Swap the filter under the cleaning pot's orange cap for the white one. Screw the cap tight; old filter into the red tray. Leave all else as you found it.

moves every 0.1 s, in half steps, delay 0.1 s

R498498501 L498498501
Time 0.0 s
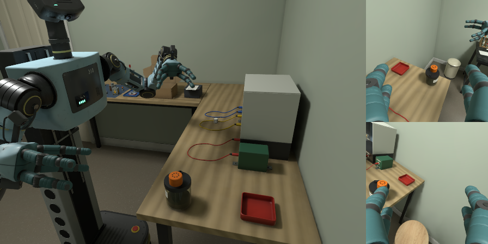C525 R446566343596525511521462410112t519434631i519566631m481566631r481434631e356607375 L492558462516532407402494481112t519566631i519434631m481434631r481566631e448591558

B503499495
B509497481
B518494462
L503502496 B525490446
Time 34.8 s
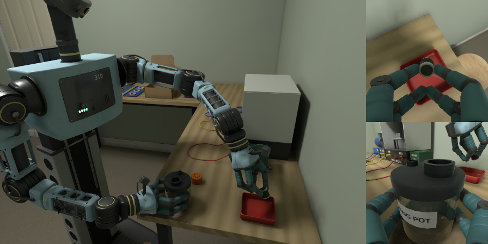C525 R491632395588513546546499411075t519455631i519547631m481547631r481455632e370618395 L552622384536586464430499429018t518517631i519482631m481493628r481505627e507563476

Ri501438476m501438476r501558477
Ri501438476m501438476r501558477
Ri501438477m501438477r501558478
Ri501438477m501438477r501558478
Ri501438477m501438477r501558478 L496498500
Ri501438476m501438476r501558477 L496498498
Ri501438476m501438476r501558477
Ri501438476m501438476r501558477
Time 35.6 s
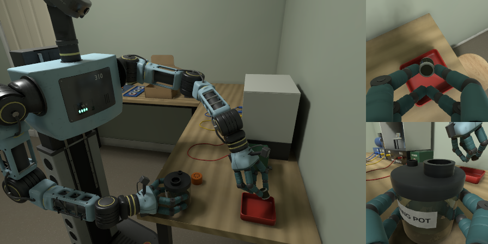C525 R491632395588513546546499411075t519455631i519547631m481547631r481455632e370618395 L552622384536586464430500429018t518517631i519482631m481493628r481505627e507564475

Ri501438476m501438476r501558477
Ri501438476m501438476r501558477
Ri501438477m501438477r501558478
Ri501438477m501439477r501558478 L498502500502500502500
Ri501438477m501439477r501558478 L500512500506500505500
Ri501438476m501438476r501558477 L500526498511500509500
Ri501438476m501438476r501558477 L502544496516500516500
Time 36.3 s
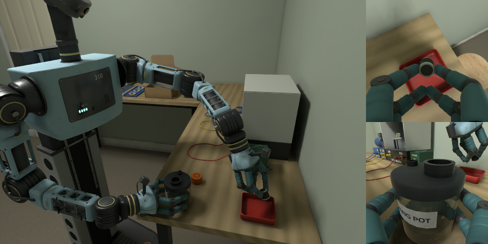C525 R491632395588513546546499411075t519455631i519547631m481547631r481455632e370618395 L552623384535587465430500429018t518517631i519482631m481493628r481505627e507564473

Ri501438476m501438476r501558477 L501552494516500516500
Ri501438477m501438477r501558478 L500550496513500511500
Ri501438477m501439477r501558478 L498540500
Ri501438477m501439477r501558478 L498532502502500502500
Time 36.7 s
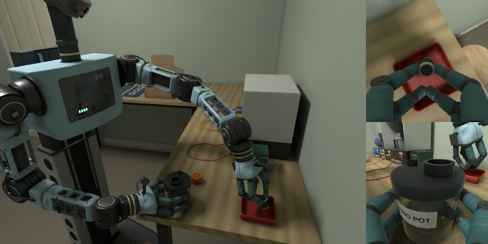C525 R491632395588513546546499411075t519455631i519547631m481547632r481455632e370618395 L553632383527592473430500429018t518517631i519482631m481493628r481505627e503567464

Ri501438476m501438476r501558477 L498522502t500495499i501509497m500503499r500497499
Ri501438476m501438476r501558477 Lt500501500i500501500m500500501r500501500
Ri501438476m501438476r501558477 Lt500502500i500498500m500498500r500502500
Ri501438477m501438477r501558478 Lt500504500i500496500m500496500r500504500
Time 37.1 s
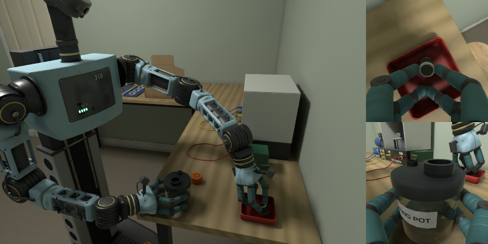C525 R491632395588513546546499411075t519455631i519547631m481547631r481455632e370618395 L553636383527593474430500429020t518518631i519482631m481492629r481506628e502568463

Ri501438477m501439477r502558478 Lt500507500i500492500m500489501r500512502
Ri501438477m501439477r502558478 Lt500507500m500487502r500514503
Ri502438476m502438476r502558477 Lt500503500i500497500m500488502r500513503
Ri502438476m502438476r502558477 Lr500509502
